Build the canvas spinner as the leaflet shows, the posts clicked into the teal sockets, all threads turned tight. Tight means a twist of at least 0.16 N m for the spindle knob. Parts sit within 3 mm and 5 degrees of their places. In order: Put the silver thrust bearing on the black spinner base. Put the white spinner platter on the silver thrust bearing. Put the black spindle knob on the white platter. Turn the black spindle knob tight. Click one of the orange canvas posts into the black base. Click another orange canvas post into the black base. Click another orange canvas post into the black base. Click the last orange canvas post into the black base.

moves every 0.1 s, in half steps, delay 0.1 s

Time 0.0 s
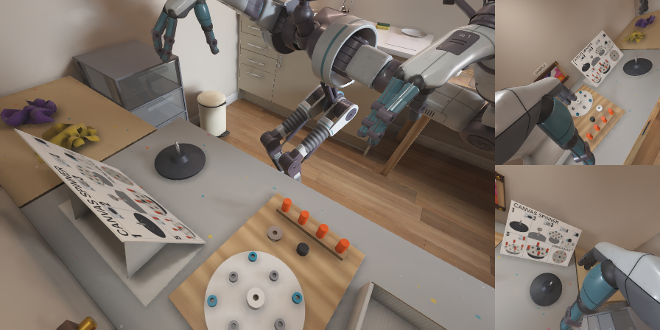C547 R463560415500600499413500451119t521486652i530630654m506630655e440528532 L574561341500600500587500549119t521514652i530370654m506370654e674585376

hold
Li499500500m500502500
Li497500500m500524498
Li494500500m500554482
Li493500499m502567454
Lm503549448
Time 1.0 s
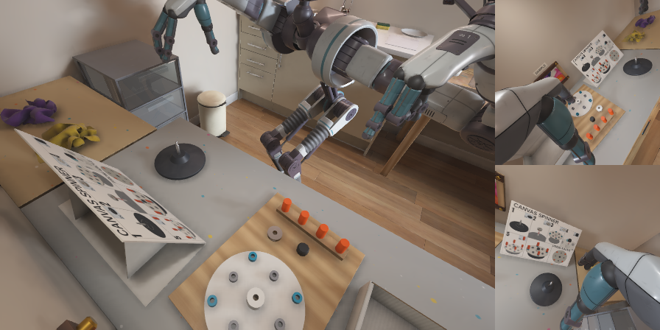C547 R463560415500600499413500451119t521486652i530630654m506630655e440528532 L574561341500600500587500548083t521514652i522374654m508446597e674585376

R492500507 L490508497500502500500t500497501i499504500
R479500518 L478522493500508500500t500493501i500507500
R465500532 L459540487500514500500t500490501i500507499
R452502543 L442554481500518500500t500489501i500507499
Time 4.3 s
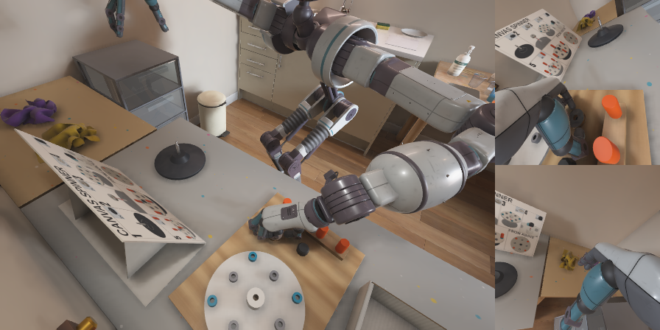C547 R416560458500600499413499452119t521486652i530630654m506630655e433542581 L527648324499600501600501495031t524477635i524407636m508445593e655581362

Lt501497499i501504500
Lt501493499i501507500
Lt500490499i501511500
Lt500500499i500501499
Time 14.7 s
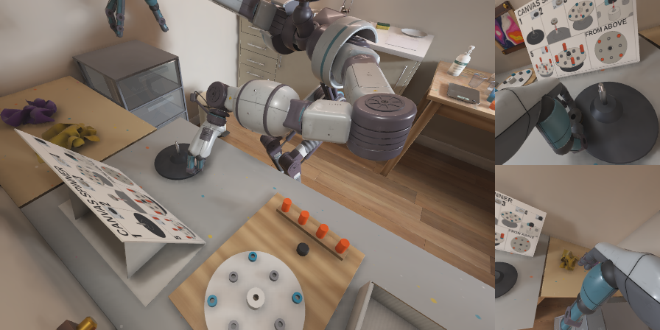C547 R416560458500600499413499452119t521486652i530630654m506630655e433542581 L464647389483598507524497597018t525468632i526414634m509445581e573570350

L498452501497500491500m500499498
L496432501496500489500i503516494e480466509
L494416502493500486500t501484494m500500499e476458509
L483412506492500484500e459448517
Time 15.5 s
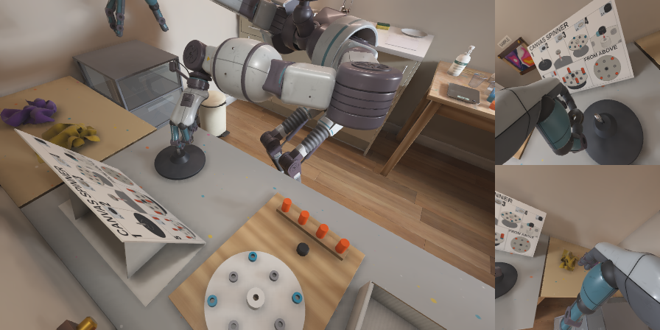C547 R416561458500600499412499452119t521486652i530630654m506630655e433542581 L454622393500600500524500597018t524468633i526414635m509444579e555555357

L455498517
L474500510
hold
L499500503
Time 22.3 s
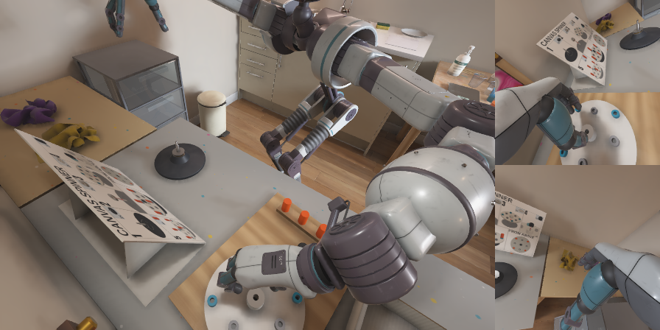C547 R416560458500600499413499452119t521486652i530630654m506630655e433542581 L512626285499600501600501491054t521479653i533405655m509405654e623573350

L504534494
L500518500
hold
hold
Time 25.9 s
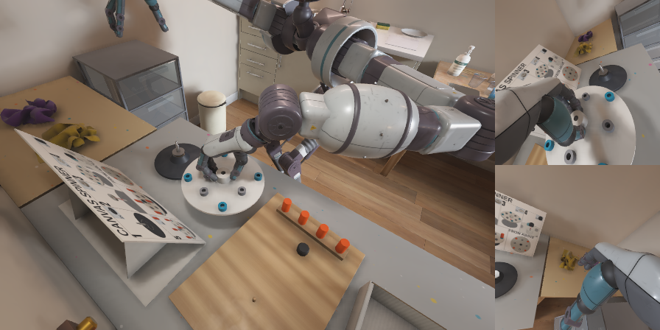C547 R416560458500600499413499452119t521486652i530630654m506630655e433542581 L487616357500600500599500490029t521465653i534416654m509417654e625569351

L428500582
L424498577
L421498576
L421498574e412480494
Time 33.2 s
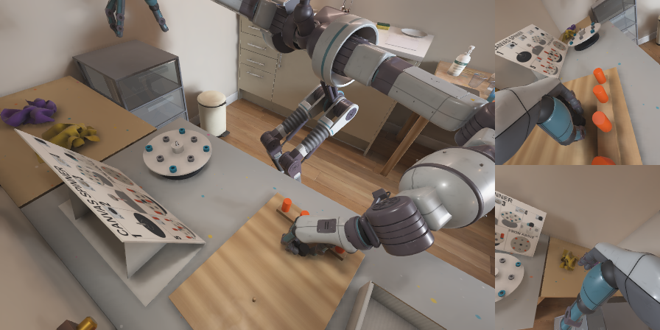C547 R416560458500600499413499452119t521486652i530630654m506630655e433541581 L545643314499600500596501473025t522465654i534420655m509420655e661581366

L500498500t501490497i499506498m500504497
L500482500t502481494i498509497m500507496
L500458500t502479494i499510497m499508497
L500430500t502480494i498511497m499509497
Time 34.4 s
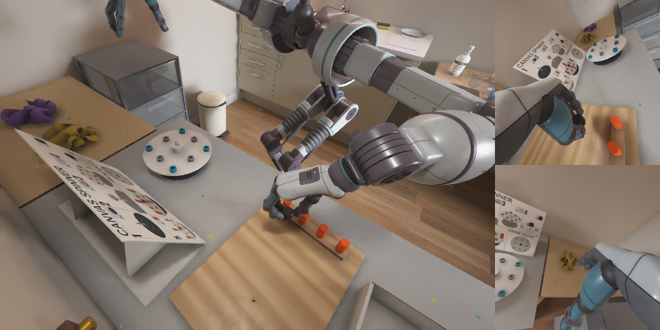C547 R416560458500600499413499452119t521486652i530630654m506630655e433541581 L527618330500600500600500501022t521464653i533422655m508421654e656578363

L411500576499462503500
L411502576499462503500
L413502575501462502500
L412502573501462502500e419476466
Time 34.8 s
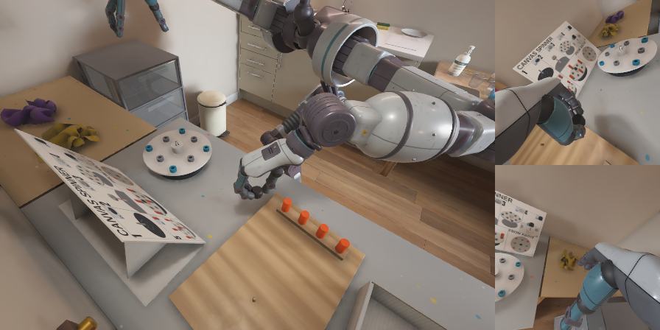C547 R416560458500600499413499452119t521486652i530630654m506630655e433541581 L508618345500600500596500528022t521464653i533422655m508421654e644574357

Re500502500 L410502574500462500500e402478466
L411502576500462500500e389476464
L411500576500462500500e376472469
L413498575498462501500e368468476
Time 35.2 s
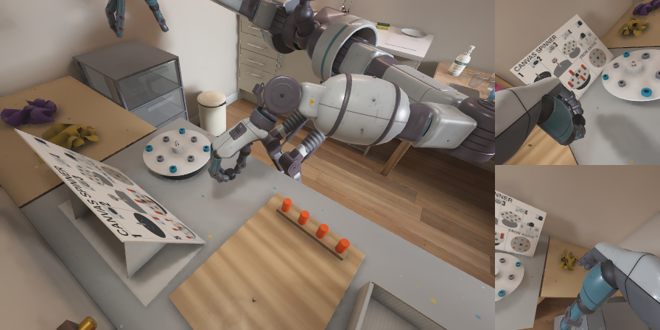C547 R416560458500600499413499452119t521486652i530630654m506630655e433541581 L490618360500600500584500554022t521464653i533422655m508421654e621569350

L413500575498462501500e357472482
L412500573500462500500
L412502573500462500500
L413502575500462500500e343476513
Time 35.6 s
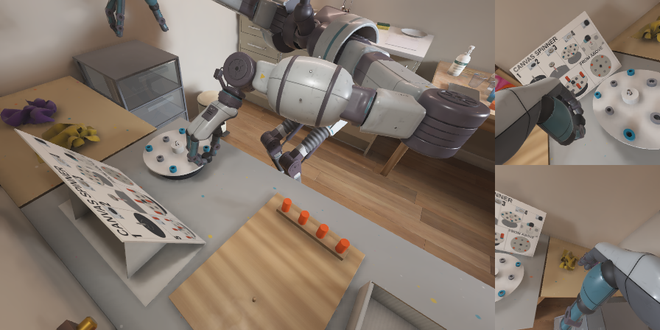C547 R416560458500600499413499452119t521486652i530630654m506630655e433541581 L471618376500600500566500575022t521464653i533422655m508421654e591562348

L412500573498462501500e343482524
L419500568499466498500
L429498560499470498500
L446500545500476500500
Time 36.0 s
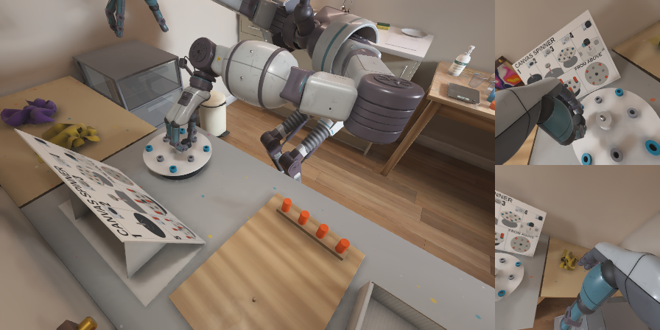C547 R416561458500600500413500452119t521486652i530630654m506630655e433541581 L454618390500600500545500590022t521464653i533422655m508421654e560558354

L464500530498484501500
L484500514
hold
hold
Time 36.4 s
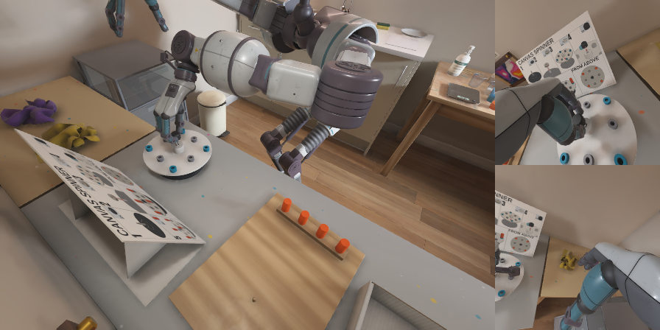C547 R416560458500600499413499452119t521486652i530630654m506630655e433541581 L447618396500600499535501594022t521464653i533422655m508421654e552557358

hold
L499504498500498500500
L497510497e497510497
L497518499e497514499
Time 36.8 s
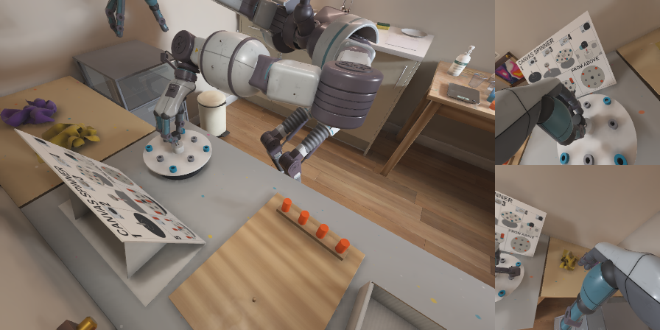C547 R416560458500600499413499452119t521486652i530630654m506630655e433541581 L447618395500600499535501594022t521464653i533422655m508421654e552558358

L500522500e497516499
L500522500
L500520500500504500500
L500512500500528500500
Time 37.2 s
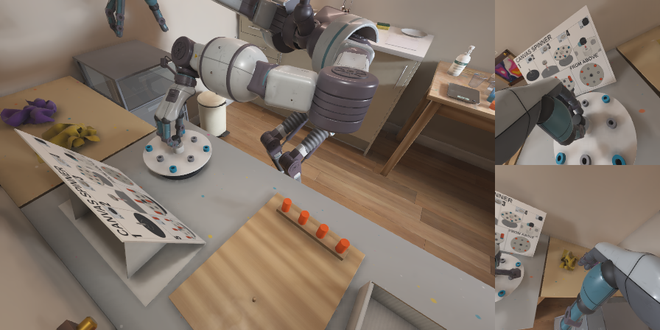C547 R416560458500600499413499452119t521486652i530630654m506630655e433541581 L447623395500600499535501594022t521464653i533422655m508421654e551560357

L502504499501558502500
L502504499501584502500e586516468
L502504499502600499500
L502502499502600499500e587504476
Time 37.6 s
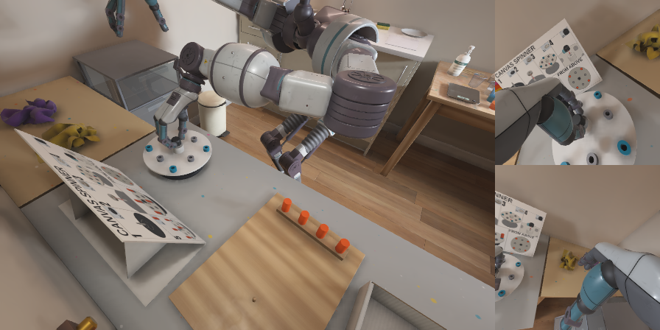C547 R417560458500600499413499452119t521486652i530630654m506630655e433542581 L447623395500600499572500569022t521464653i533422655m508421654e566562352

Re501496502 L502504499503592501500e572466488
L502504499503586501500e553438500
L502502499503578501500e534442505
L501502497503568501500
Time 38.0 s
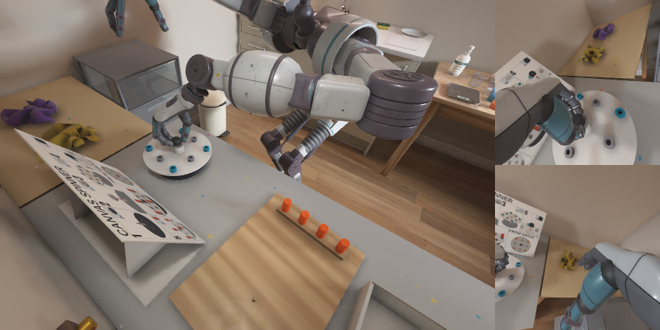C547 R417561458500600499413499452119t521486652i530630654m506630655e433542581 L447624395501600499599499510022t521464653i533422655m508421654e577552351

L501502497503564501500
L501502497503564501500
L499502498500566500500
L499502498500566500500
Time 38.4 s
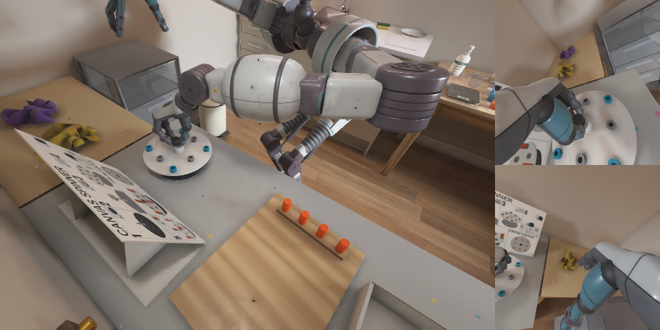C547 R416560458500600499413499452119t521486652i530630654m506630655e433541581 L447623395500600500593500464022t521464653i533422655m508421654e577555351

L499502498502566499500
L499502498502572499500e455544504
L499502498499580498500t501481494i499512496
L499504498499588498500
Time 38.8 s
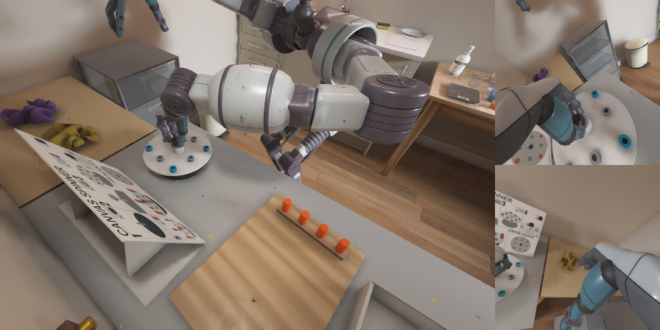C547 R416560458500600499413499452119t521486652i530630654m506630655e433542581 L447623395499600500564500423022t521464653i533422655m508421654e568563351

L499502498499600498500
L499502498499612498500e386522538
L497502499499618496500
L497502499499612496500t502486497i498508498m500507498
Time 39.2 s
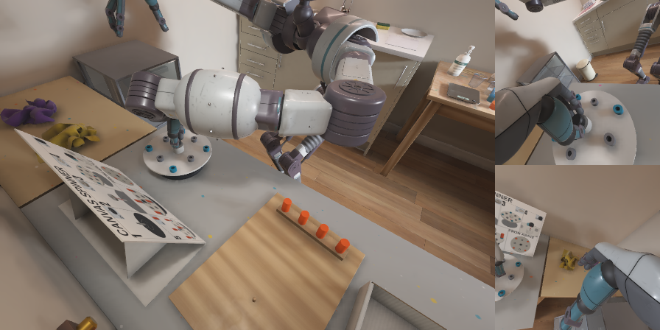C547 R416560458500600499412499452119t521486652i530630654m506630655e433541581 L447623395498600500494500400022t520464652i534422654m508421654e548567358

L497502499499578496500t500495499i499503499m500502499
L499502498497542497500t500501500i500499500m500499500
L499502498
Li500499500m500499500
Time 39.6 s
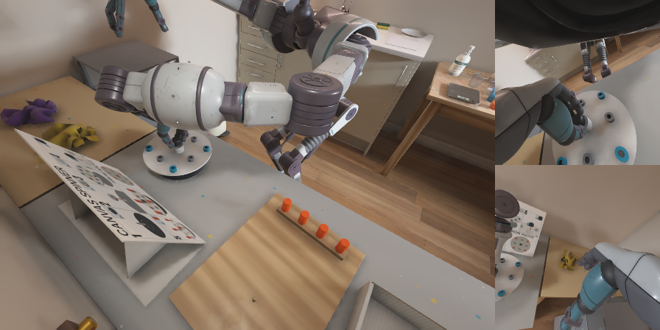C547 R416560458500600499413499452119t521486652i530630654m506630655e433541581 L447623395499600501448500414025t521465653i534421655m508420654e537567364

L500502500499500498500t500501500m500499500
Lt500503500i500497500m500497500
Lt500504500i500496500m500495500
Lm500497500
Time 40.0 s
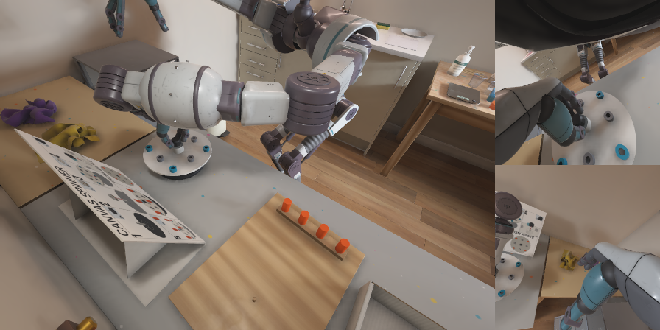C547 R416560458500600499413499452119t521486652i530630654m506630655e433541581 L447624395500600500448500415029t521467653i534419655m508418654e537567364

Li500497500m500498500
L500498500500472500500i500498500
L500498500500430500500e562506466
L501498497500400500500
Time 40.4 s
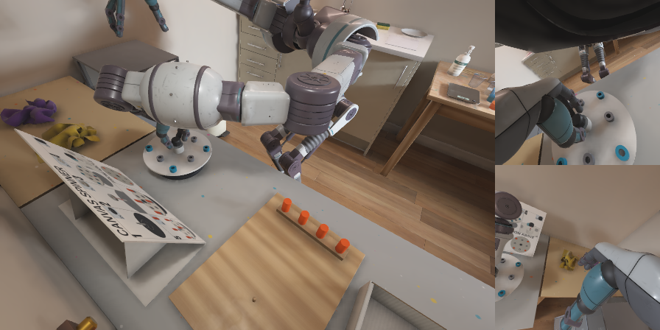C547 R416561458500600499413499452119t521486652i530630654m506630655e433541581 L446624395500600500460500408034t521470653i534415655m508415654e542567361

L504498499501388502500t501500501
L504496499501390504500
L503496501501394504500e606486465
L501498502503402503500
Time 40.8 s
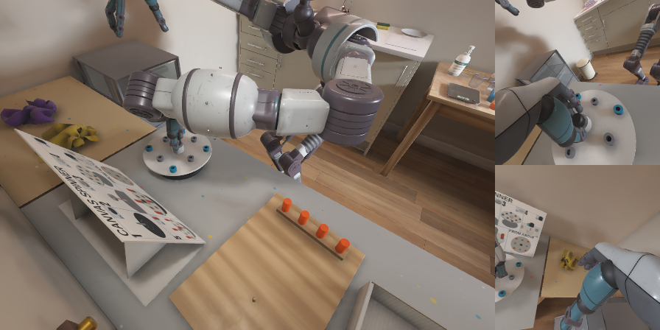C547 R417560457500600499413499452119t521486652i530630654m506630655e433542581 L447624394501600499536498407035t521470653i534415655m508415654e563564353

L501500502503414503500
L500496500501422504500
L503498501501428504500e545460496
L503498503500432504500
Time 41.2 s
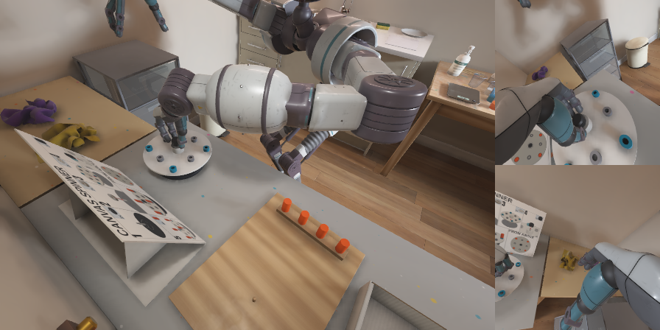C547 R416560458500600499413499452119t521486652i530630654m506630655e433541581 L447624395501600500583499445035t521470654i534415655m508415654e575557351

L501498502499436503500e520462503
L503504501500436500500
L500500500500436500500
L501498502499436503500e493490505
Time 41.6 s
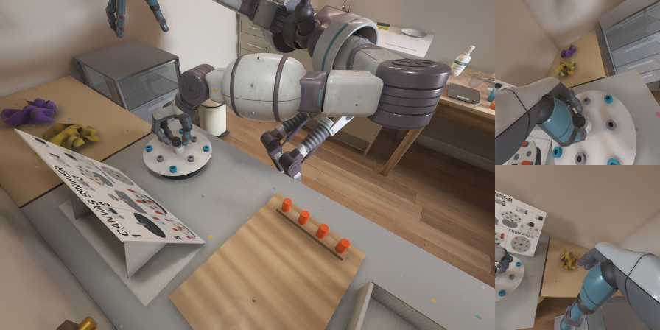C547 R416561458500600499413499452119t521486652i530630654m506630655e433541581 L447624395501600501599499489035t521470654i534415655m508415654e578549352

L501498502499436503500e485520499
L500500500498430501500e469516503
L498498501498420501500
L497500503497412499500e430482519
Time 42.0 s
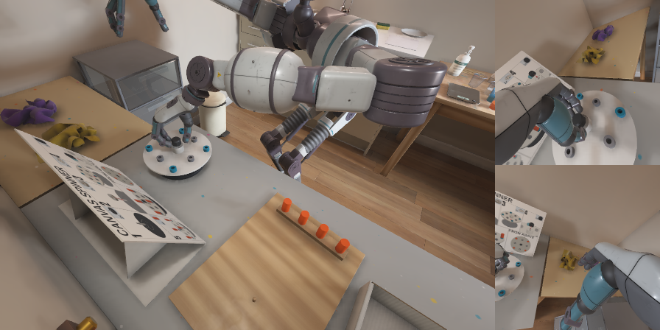C547 R417560457500600499413499452119t521486652i530630654m506630655e433542581 L447624395500600501593500537035t521470654i534415655m508415654e572550353

L497498503497402499500
L497500503497394499500
L499502503497390499500e386480549
L496500501497390497500
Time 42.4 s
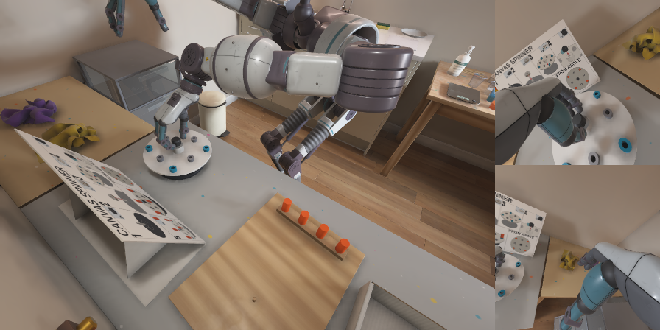C547 R416560458500600499413499452119t521486652i530630654m506630655e433541581 L447623395499600501545500589035t521470654i534415655m508415654e553546360

L498500501497398497500e399498550
L498498501497412497500t500497500i499502500m501502500e418518539
L500500500499446496500t500494500i499506500m501505500
hold
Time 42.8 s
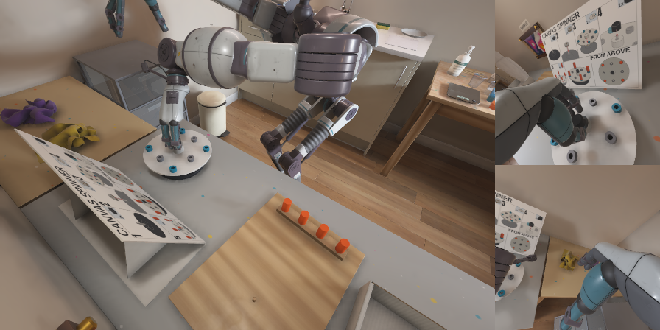C547 R416560458500600499413499452119t521486652i530630654m506630655e433541581 L446623395499600500479500598032t521468654i534415655m509416654e537548367

L503500501499496498500t500496499i500502499m500501499
L501500502499508498500t501490498i500503499m499503499e501506497
L500500500500548500500t500498499i500501500m500501500e534500481
L501500497500592500500t500495499i500503500m500502500
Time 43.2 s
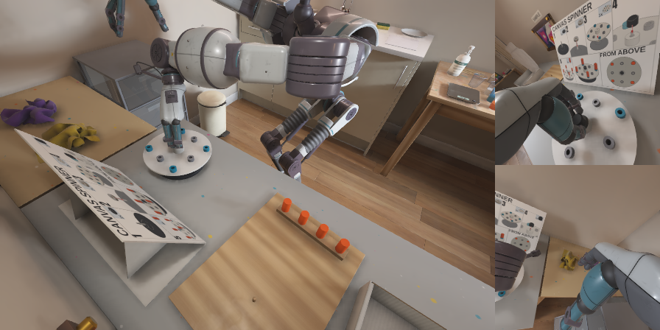C547 R416560458500600499413499452119t521486652i530630654m506630655e433541581 L446623396500600500481500598024t522464653i533419654m509419654e539548366

L506500498500614500500t500488497i499507498m500506498e607496448
L506498498501620502500t501481494i499509497m499509496
L504498499501616502500t500484495i499507498m500507497e618524450
L503498497503608501500t499487497m500506498
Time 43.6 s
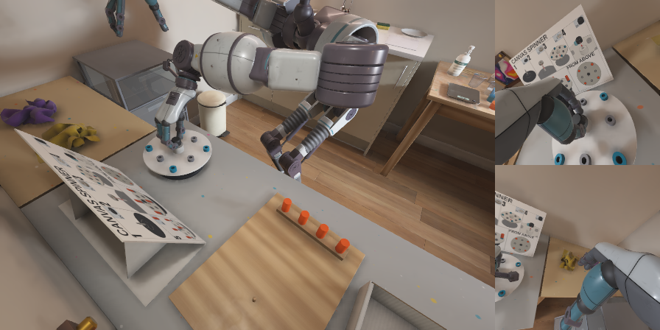C547 R416560458500600499413499452119t521486652i530630654m506630655e433541581 L447624395501600499558500582021t523463653i534421654m509420654e560549356

L503498497503598501500
L501498497503588503500t498488497e571478489
L501498497503582503500t498489497i499505499m500505499e550446503
L501498497503574501500t498492498i499503499m500504499e531440510
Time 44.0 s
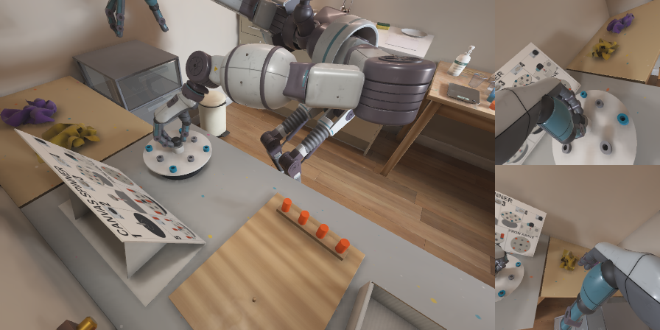C547 R416560457500600499413499452119t521486652i530630654m506630655e433541581 L447624395501600499596499527022t523463653i534421654m509420654e574546354

L500498496503566501500t498494498m500503499e519466506
L500498496503560501500t498496499i500502500m500502499
L499498496503558501500t498497499
L499498496502558499500t498496499m500503499
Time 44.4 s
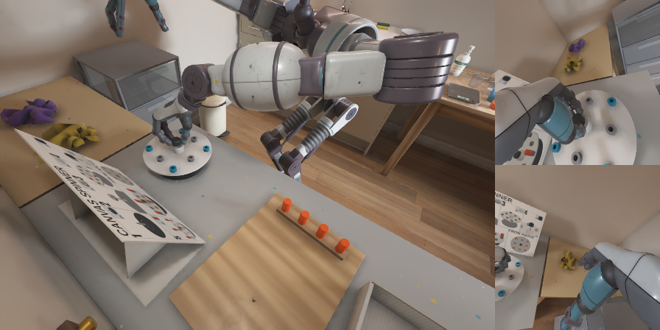C547 R416560458500600499413499452119t521486652i530630654m506630655e433541581 L447624395500600499598500480023t522463653i534420655m509419654e577544354

L499498496502560499500
L499498498502564499500t498497499i499502499m500502499
L499498498502564499500t499498499
L499500498502572499500m500501500
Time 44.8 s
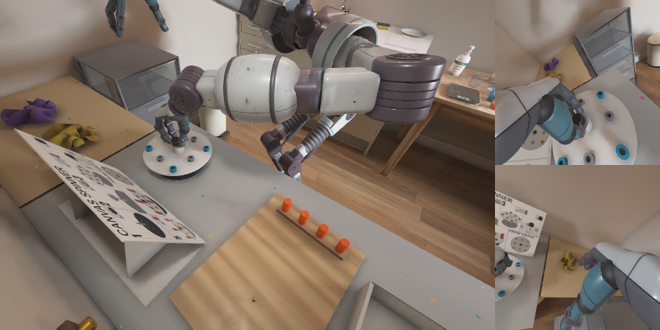C547 R416560458500600499413499452119t521486652i530630654m506630655e433541581 L447624395500600499580499440024t521464653i534420655m509419654e573553352

L497498499502582499500t500496499m500502499e438550506
L497498499501590497500t500492499i499506499m500504499
L497500499501602497500t500487497i499508498m500507498
L498498501499614498500t500486496i499509497m500508497
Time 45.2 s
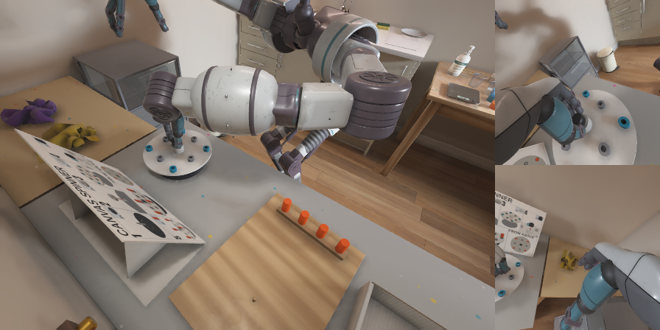C547 R416560458500600499413499452119t521486652i530630654m506630655e433541581 L447624394499600499532500405023t521463653i534419655m509419654e558561355

L498498501499620498500t500490497i499507498m500506498
L498498501499612496500t500494499i499504499m500504499
L498498501499576496500t500498500i500501500m500501500
L499498503499538496500t501500500i500499500m500499500
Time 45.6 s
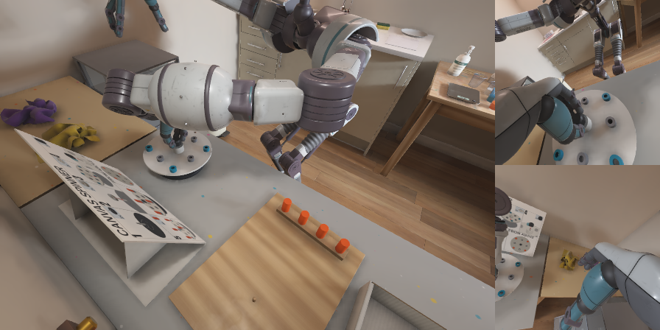C547 R416561458500600499413499452119t521486652i530630654m506630655e433541581 L446624395499600501454500411022t521463653i534420654m509420654e538563364

Lt500500499i500499500
Lt500500499i500499500m500499500
Lt499500500i500498500m500498500
Lt500503500i500496500m500496500
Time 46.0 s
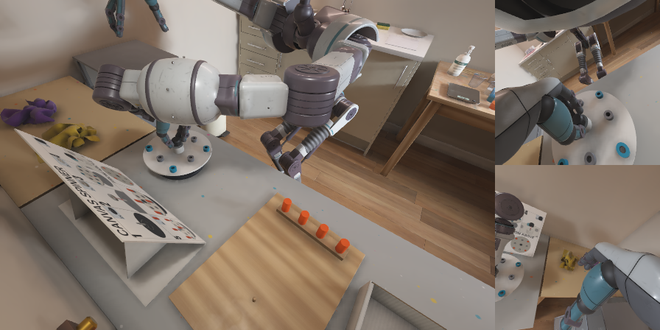C547 R416560458500600499413499452119t521486652i530630654m506630655e433541581 L447624395500600500446500416026t522465653i534419655m509418654e536562365

Lt500504500i500496500m500494500
Lm500497500
L499500498500498500500
L501500497500462500500t500501500m500501500e533508479
